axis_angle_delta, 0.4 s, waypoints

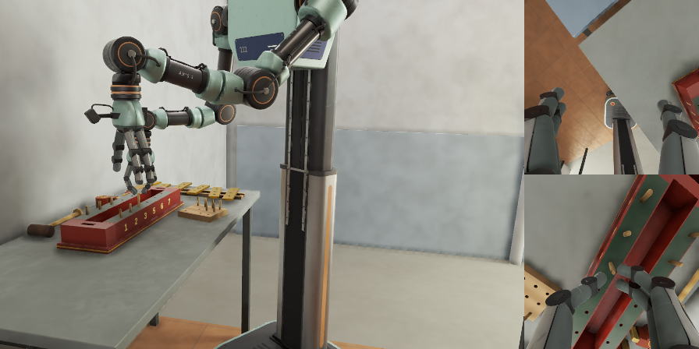R 389 -304 892, 11 5 -99, 93 -35 8, 13, tips 0 -16 145, 12 16 147, -12 13 146. L 601 154 1055, 0 0 -100, 0 -100 0, 126, tips 0 75 145, 12 -74 147, -12 -74 147. Base. Camera 923 969 1222, -63 -75 -20, -77 64 2

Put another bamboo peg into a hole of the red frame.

right position: 1.6 0.0 1.1; rotation: 0.31 0.95 0.08 11.0; gripper: 1.4; thumb: 0.0 0.0 0.0; index: 0.0 0.0 0.0; middle: 0.0 0.1 0.1
left position: 0.0 0.0 0.0; rotation: -0.06 1.00 -0.04 0.1
base: 0.0 0.0 0.0
